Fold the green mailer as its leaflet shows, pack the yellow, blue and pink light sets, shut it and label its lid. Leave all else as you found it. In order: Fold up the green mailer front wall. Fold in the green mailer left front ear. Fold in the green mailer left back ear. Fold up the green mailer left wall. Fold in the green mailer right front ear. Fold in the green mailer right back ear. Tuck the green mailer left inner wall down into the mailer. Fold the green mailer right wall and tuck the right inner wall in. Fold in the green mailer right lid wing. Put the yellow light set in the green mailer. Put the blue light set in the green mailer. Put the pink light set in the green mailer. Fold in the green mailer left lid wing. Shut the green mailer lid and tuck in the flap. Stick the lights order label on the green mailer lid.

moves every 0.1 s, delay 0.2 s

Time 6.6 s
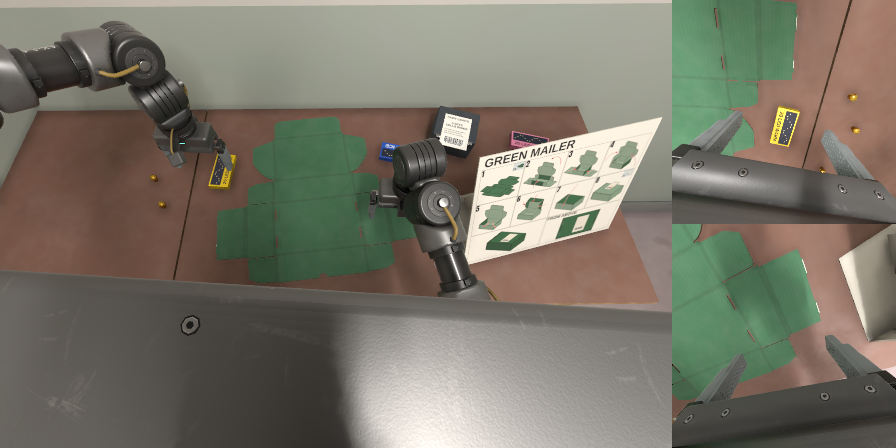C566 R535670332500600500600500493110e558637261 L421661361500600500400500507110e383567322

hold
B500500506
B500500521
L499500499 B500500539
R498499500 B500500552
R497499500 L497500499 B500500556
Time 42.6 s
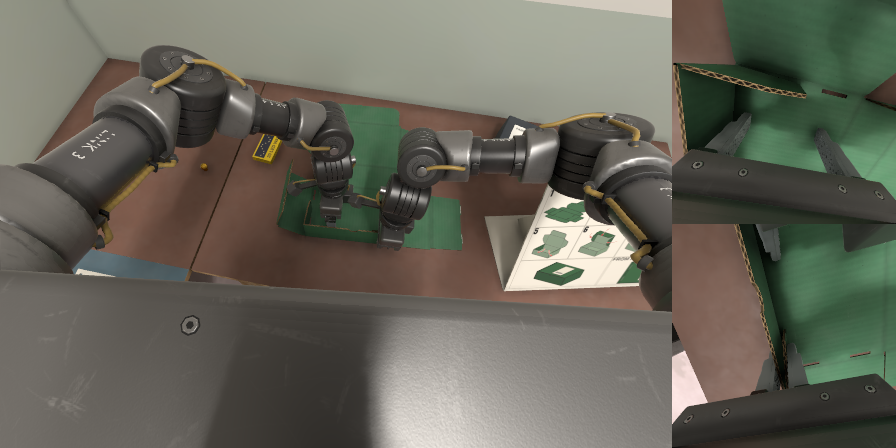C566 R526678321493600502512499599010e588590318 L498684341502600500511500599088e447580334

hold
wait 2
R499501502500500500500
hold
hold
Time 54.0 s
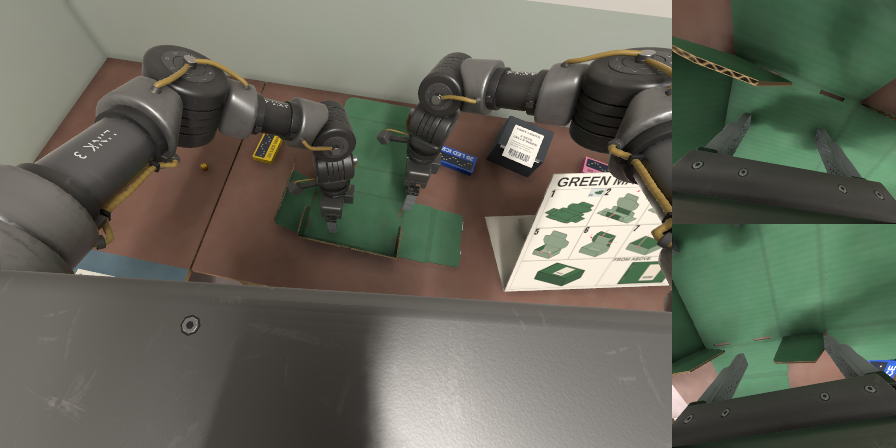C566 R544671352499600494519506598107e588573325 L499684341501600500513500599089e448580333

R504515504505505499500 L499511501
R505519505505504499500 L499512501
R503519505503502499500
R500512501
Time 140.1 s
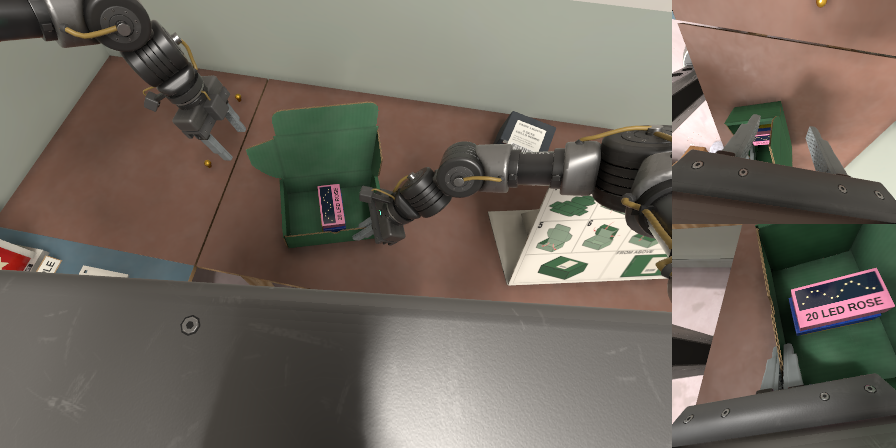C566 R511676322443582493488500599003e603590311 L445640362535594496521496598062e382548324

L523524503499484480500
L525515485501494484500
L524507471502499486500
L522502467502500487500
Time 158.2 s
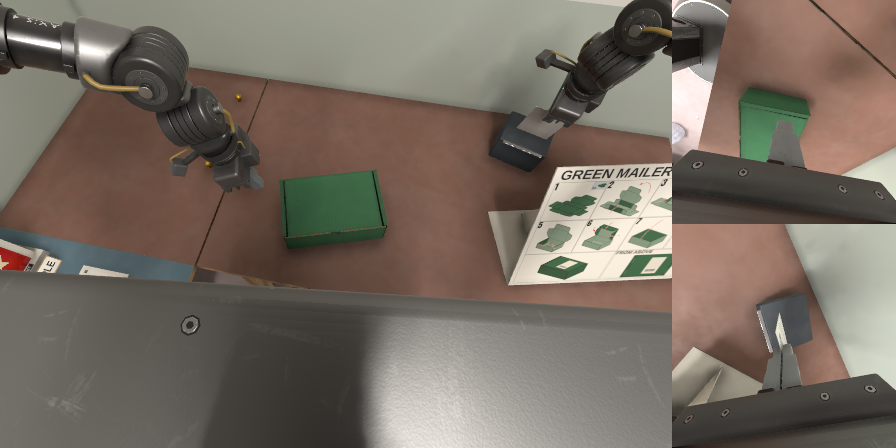C566 R619639379517594530547466582000e628550307 L459644338524597505488497599000e389547328

R492498497500499500500
R478495493501496500500e499494501
R462491488502494499500e500491501
R449488484503492499500e498492503
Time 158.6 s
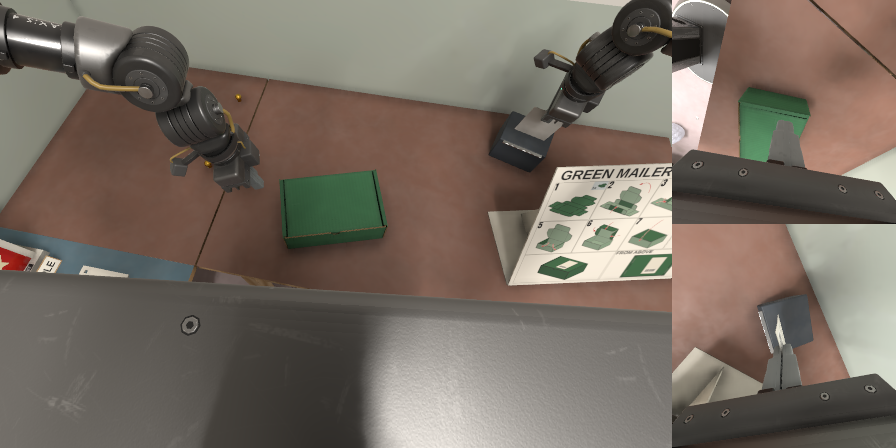C566 R617639378517594530546466582000e628549307 L459645338524597505488497599000e389547328

R441487481503491499500e493493508
R439485482503490499500e487491512
R439486481502490499500
R438487481502490499500
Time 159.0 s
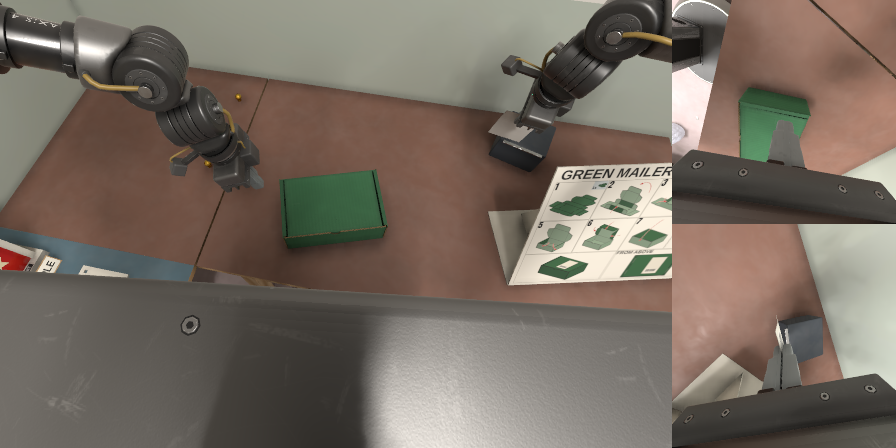C566 R596634372515592536536461585000e627546308 L459644338524597505488497599000e389547328

R439487481503491499500
R438486481503491499500e463484523
R439489480503490499500e457479524
R439493480502490499500e450479524
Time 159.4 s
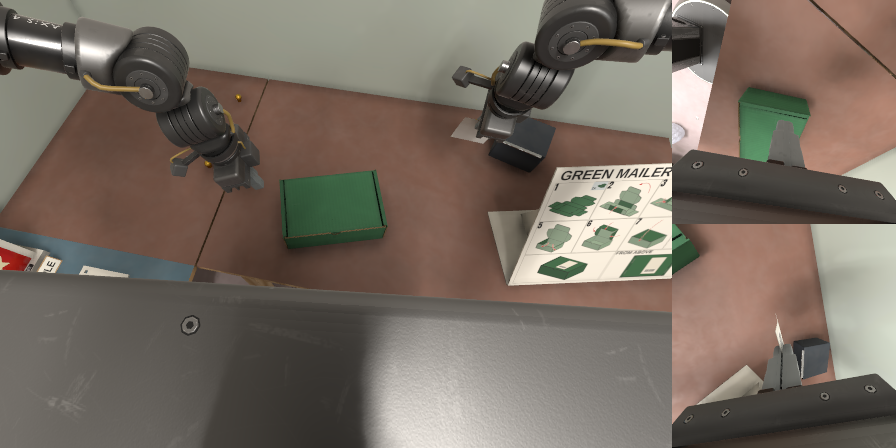C566 R571629364511590541523457587000e618543315 L459645338524597505488497599000e389547328

R437499480502490500500e442484524
R438507480503491500500e441495521
R439513481503491500500e440508518 L500500500
R441519481503491500500e437510514
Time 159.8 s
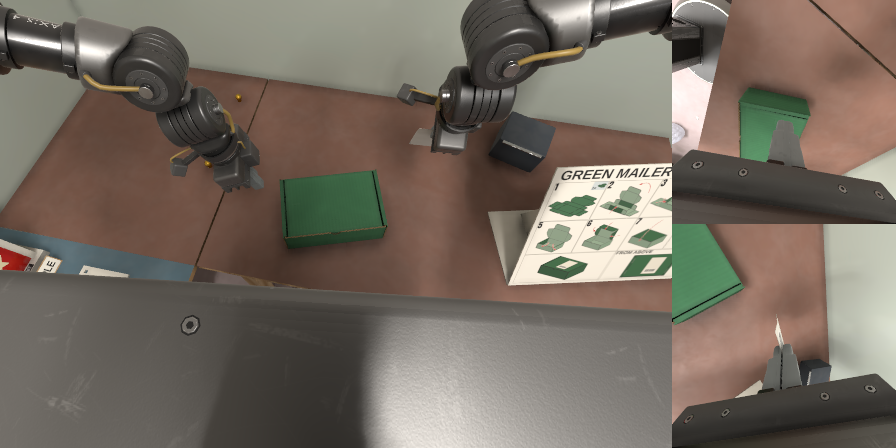C566 R546627356506589546511454588000e598536325 L459645338524597505488497599000e389548328

R441522481503490500500e433508510
R441523481503490500500e435512505
R444522482503491500500e441519501
R447522483502492500500
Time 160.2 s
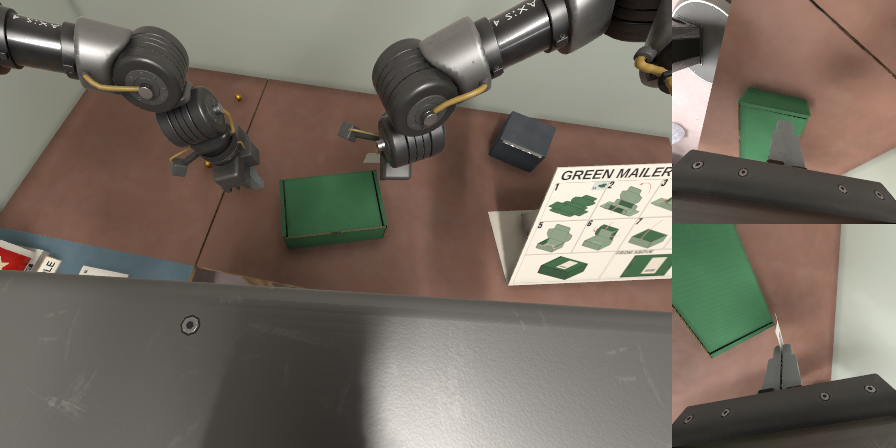C566 R522635349499586550499450586000e572538331 L459645338524597505488497599000e389547328

R460524484502494500500 L507502502499500499500
R479527485 L519506506497500497500
R495528484500498501500 L534512511496500496500
R502527483500499501500e498530497 L547516515494500494500
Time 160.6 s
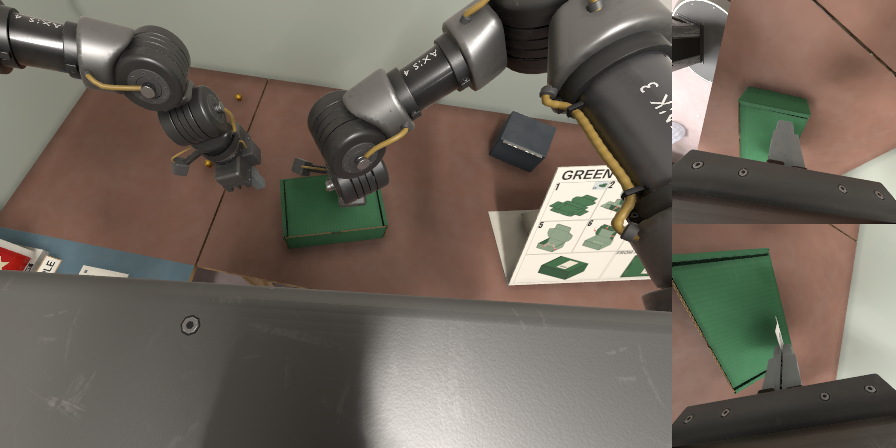C566 R503644342495585553490447584000e550547331 L461645339525597504488498599000e390548329

R504525485 L553518518493500493500
R503523488 L554519518493499493500e543522513
R501521491 L548517516494499493500e539518510
R500519493 L539513512495500494500e534517507
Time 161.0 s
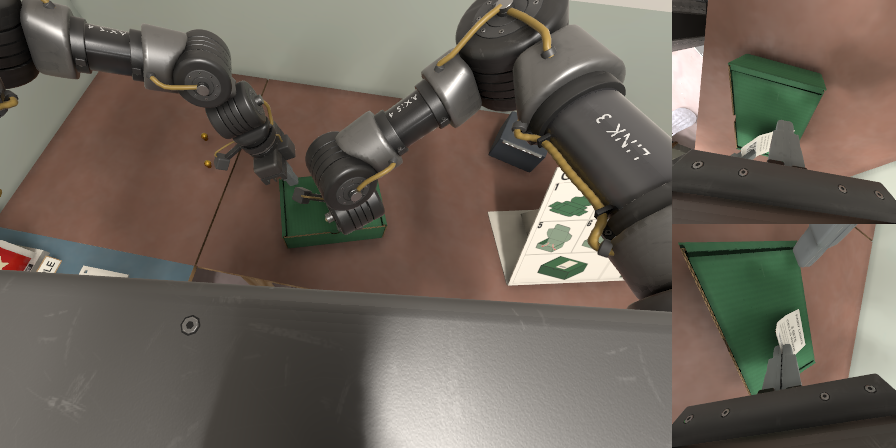C566 R503655336494585553490447584000e547559329 L479652345533594496488508599000e401555333

R500515495 L526509509496500496500e522513503
R500507498 L512504504e510506501
hold
hold
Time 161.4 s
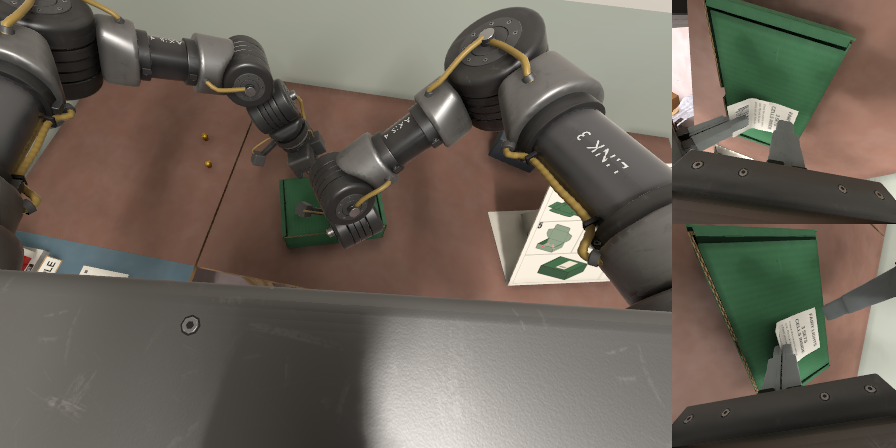C566 R503662333494585553490447584000e546566328 L493657349539592489489516598000e415562337

hold
hold
hold
R501500500
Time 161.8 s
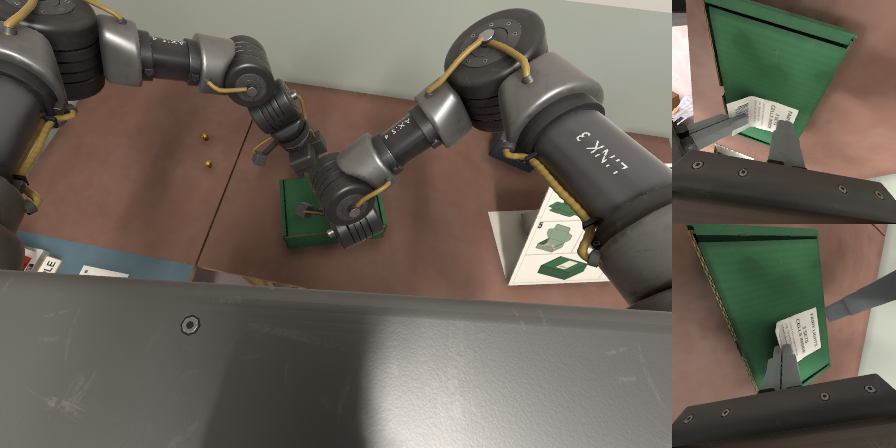C566 R503662333494585553490447584000e547566328 L493657350539591490488516598000e416562337

hold
hold
hold
L510506500
L519513499
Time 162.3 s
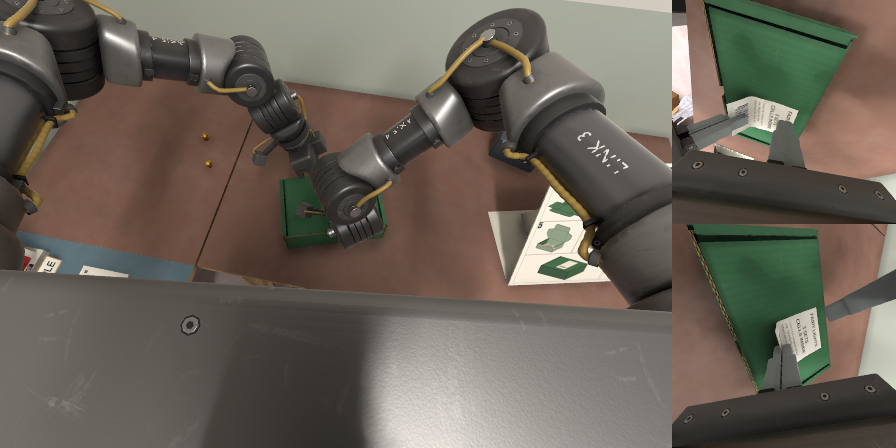C566 R503662333493585553490447584000e547566328 L493657350539591490488516598000e416562337

L521517499
L516515500
L508515500
L502514499
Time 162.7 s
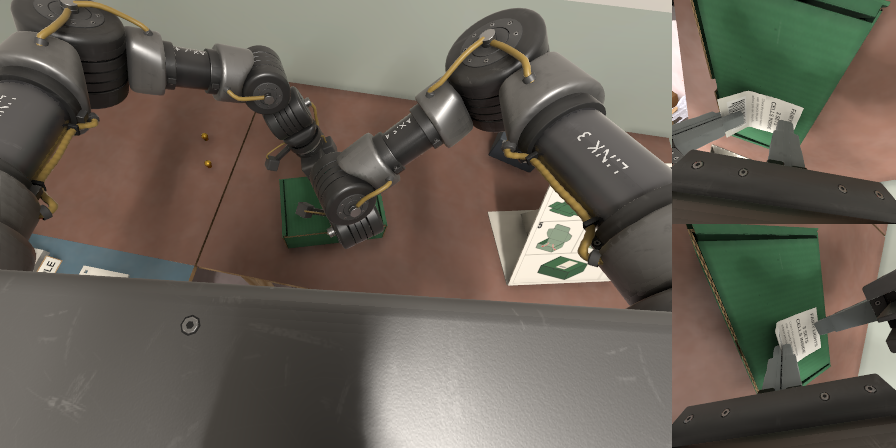C566 R503662333493585553490447584000e547566328 L499662349539592489489516598000e421566337

L500509499
R500499499500500500520
R500498497
R501495493499499501522
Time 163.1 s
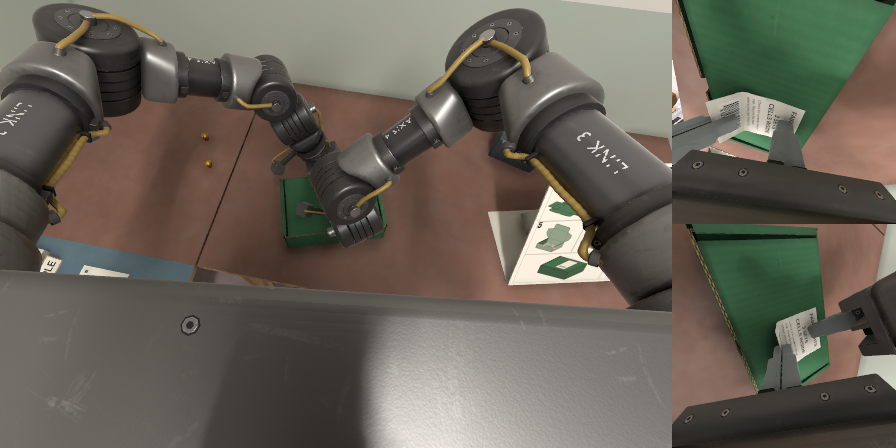C566 R504662334494585553490447584000e547566328 L501665350539591490489516598000e425569337

R503490489497497506500
R507485486494494510500
R512482486492492513500
R517480488491492513512 L499505499500500501510
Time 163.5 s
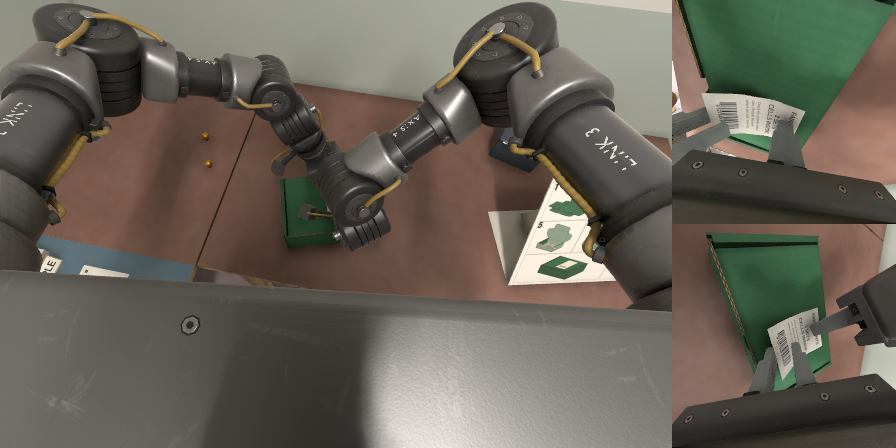C566 R504659330488585551490448585022e549565329 L502665350540591490489516598000e425569337

R528477496490495510500 L500495497501500501506
R537475504489497506510 L500485491502500501524
R542473509488498504500e577469485 L503484476507500501500e492489502
R543473510488498503506e571468480 L505491461512500501526e493497500
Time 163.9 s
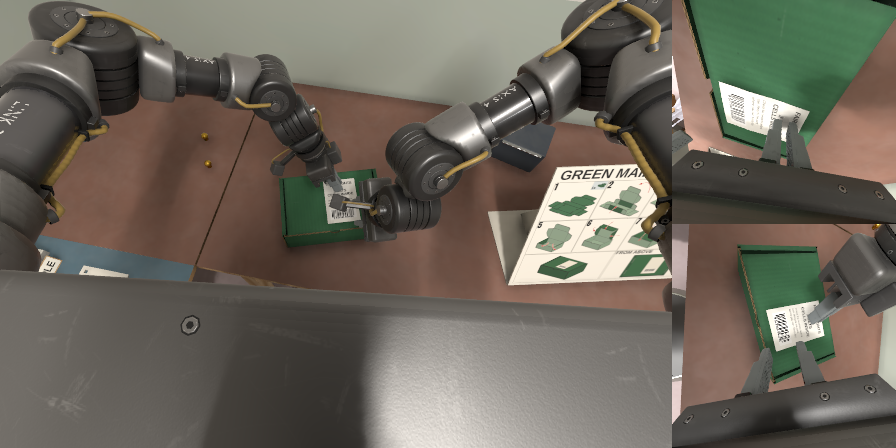C566 R512651326472588538490458590041e576559330 L501663349539592491488515598008e424568337

R537477507490498503500e556474479 L504504463511500501500e498507498
R529483505492499502500 L502514477507500501500e502513497
R515492504495499501500 L501518492e502514497
R505498503 L499516499e502510498
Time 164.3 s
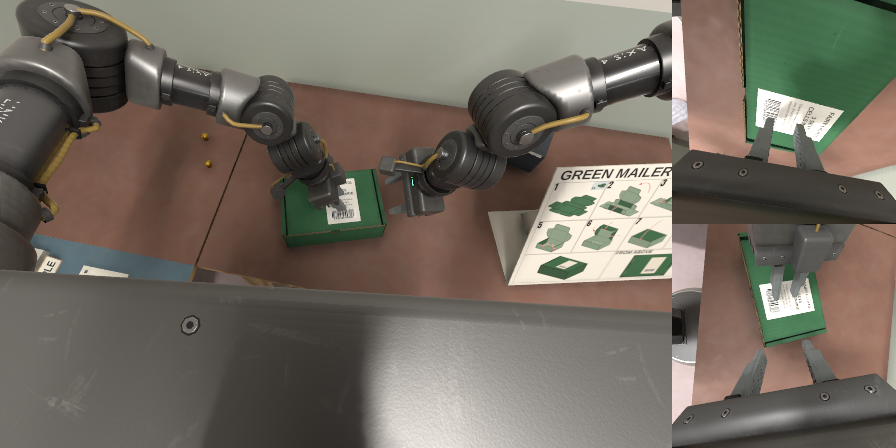C566 R528641330467591524489471595050e604548323 L502662336537593503488501599028e421567337

L499510501
hold
hold
R501501502
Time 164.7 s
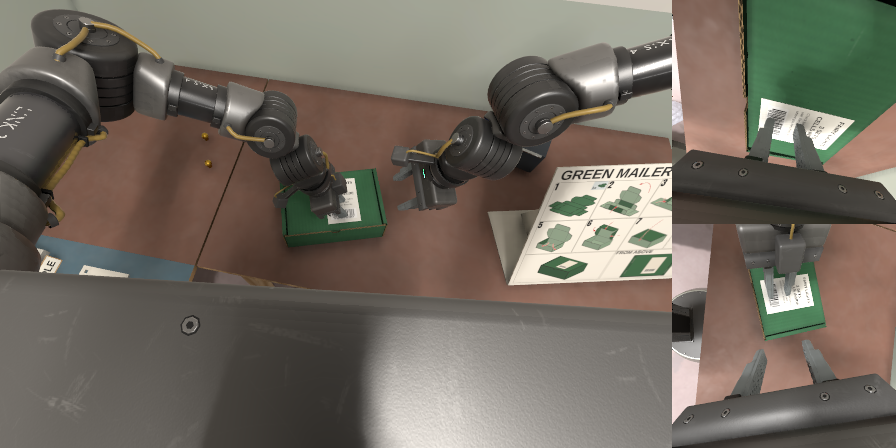C566 R531639331467592521488474596050e610545321 L503665335538592505488499599028e423570337

hold
hold
hold
R500501502
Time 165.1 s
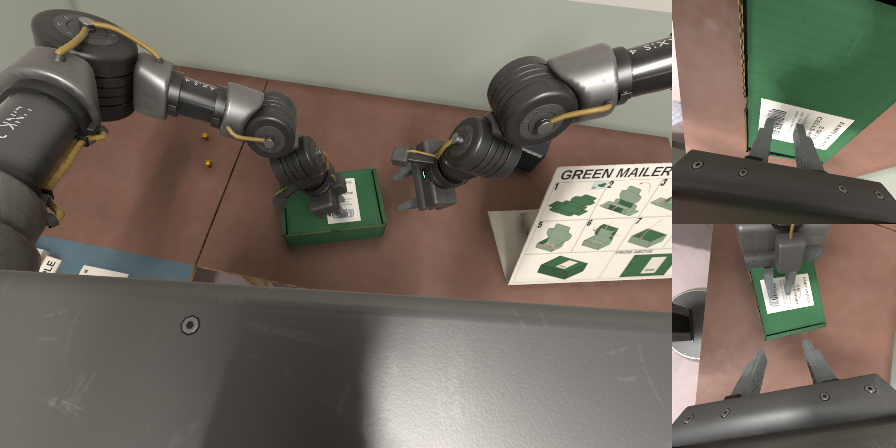C566 R531639331467592521488474596050e609545321 L503665335537593505488499599028e423570337

R500501503
hold
hold
hold
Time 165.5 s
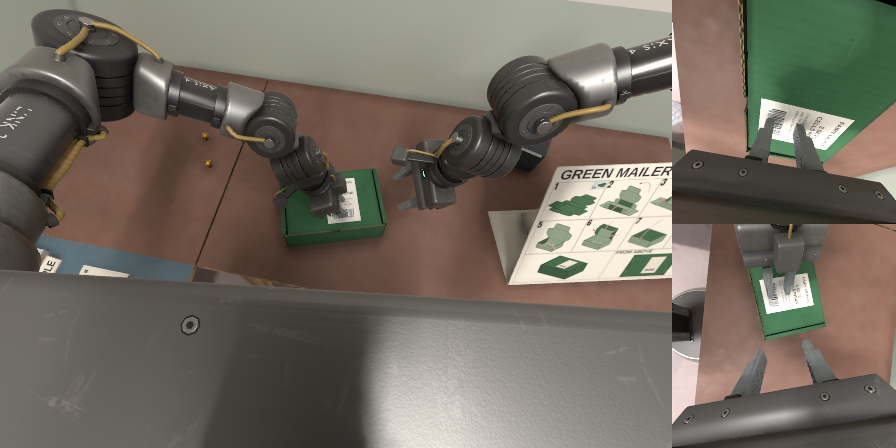C566 R531640331467592521488474596050e609545321 L503665335537593506488499599028e423570337

L499497501
L497485501499500500507
L489471502
L477463501499500500517
L465463501
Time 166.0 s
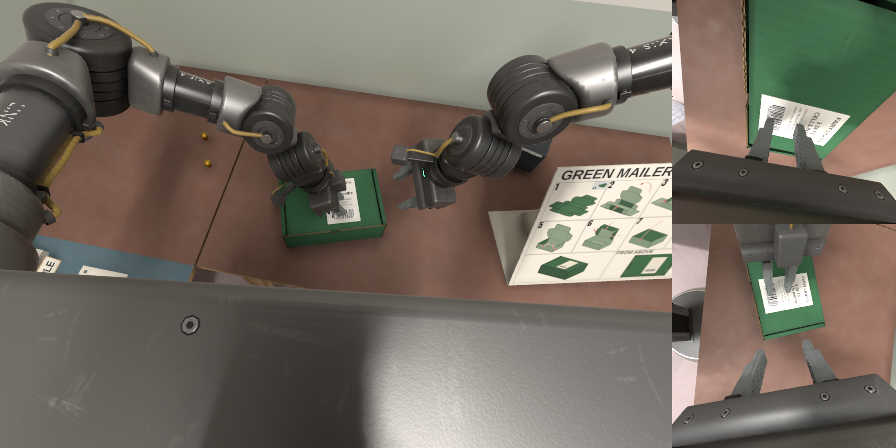C566 R531640331467592521488474596050e609545320 L502661335537593505488499599028e422569336

L458469501500500500510e459470494
L456472502
L459475502499500500505
L467479502
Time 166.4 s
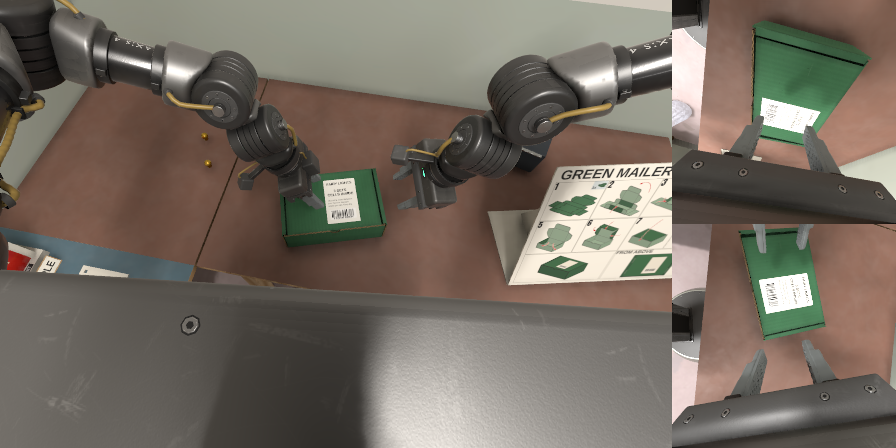C566 R531639331467592521488474596050e609545321 L488647336537593505488499599055e408557336

L475485501
L487492500
L496497501
hold
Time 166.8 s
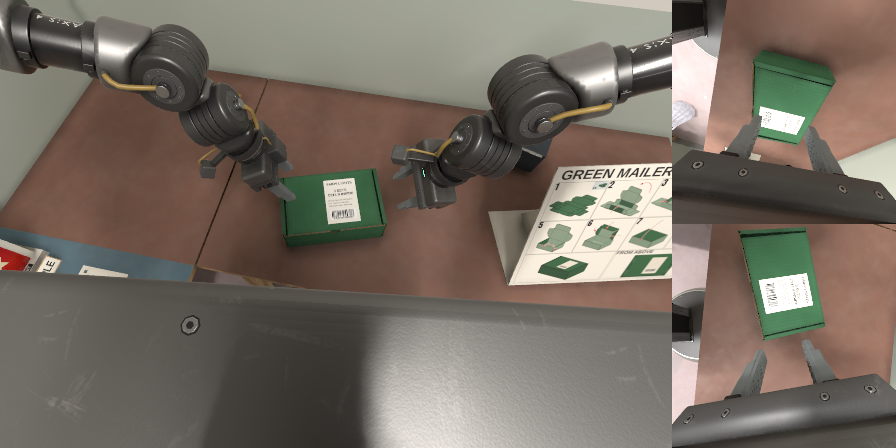C566 R531639331467592521488474596050e609545321 L475639336537593504488500599060e394550331

hold
hold
hold
hold
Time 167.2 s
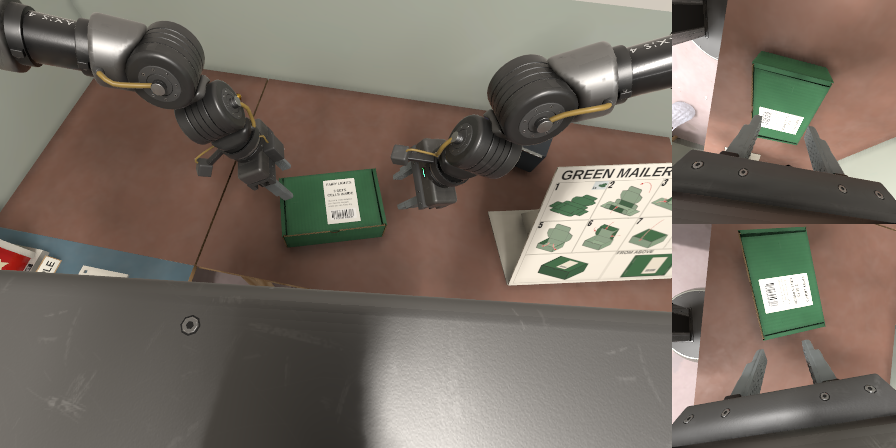C566 R531639331467592521488474596050e609545320 L475639337537593504488500599060e392549330

hold
hold
hold
hold
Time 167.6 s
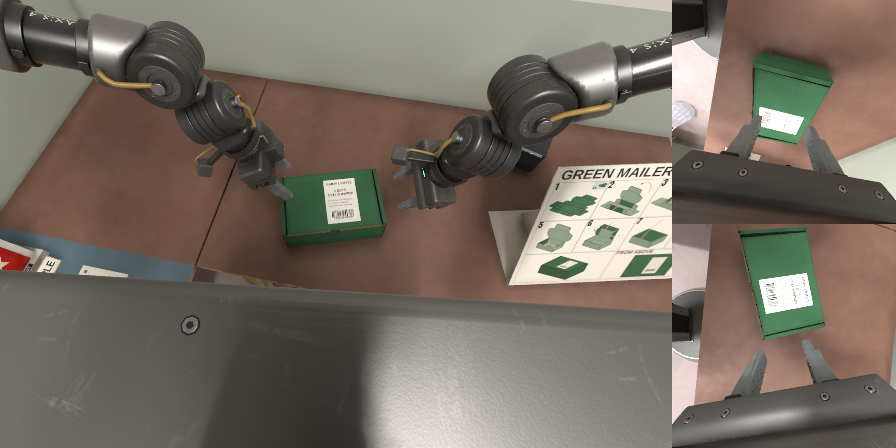C566 R531639331467592521488474596050e609545320 L475639337537593504488500599060e393549330

hold
hold
hold
hold
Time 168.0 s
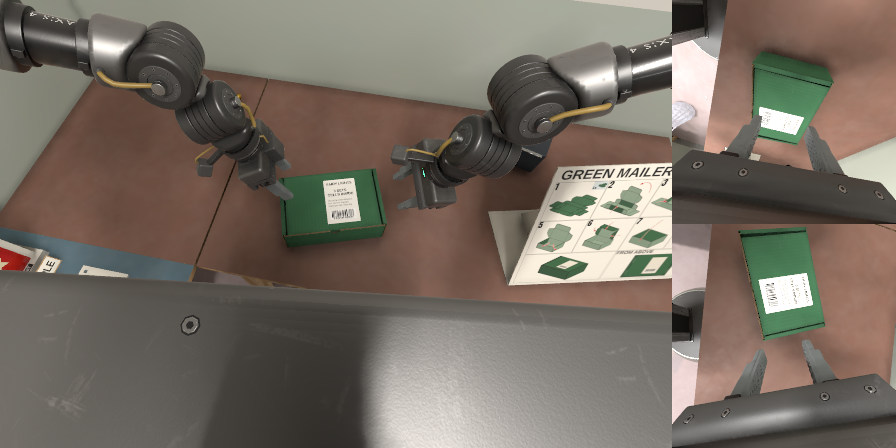C566 R531639331467592521488474596050e609545320 L475639337537593504488500599060e393549330

done
